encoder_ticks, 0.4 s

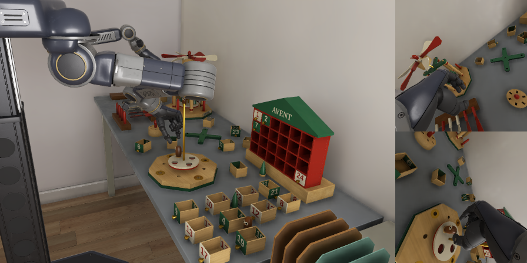R joints 13 80 -113 113 28 -85 70, 412 -18 123, 24 -36 -90, 83 56 0, 23, tips 15 20 124, 15 74 125, 6 43 73, -10 41 65, -22 39 59. L joints 87 85 -81 93 82 -62 6, 485 450 254, 0 0 -100, -100 0 0, 26, tips 15 -26 125, 24 -67 125, 7 -67 125, -10 -40 66, -21 -39 59. Torso joints 581. Base. Camera 23 -1005 568, 41 83 -37, 90 -43 4
2199,2956,765,3334,2365,1079,2849,23,15,20,124,15,74,125,6,43,73,-10,41,65,-22,39,59,3038,3016,1128,3106,2977,1338,2116,26,15,-26,125,24,-67,125,7,-67,125,-10,-40,66,-21,-39,59,581,0,0,2048

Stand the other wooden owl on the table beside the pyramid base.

2203,2968,779,3339,2384,1079,2843,22,15,22,124,15,71,125,6,43,74,-10,40,66,-21,39,59,3038,3016,1128,3106,2977,1338,2116,26,15,-26,125,24,-68,125,7,-67,125,-10,-41,65,-21,-39,59,581,0,0,2048
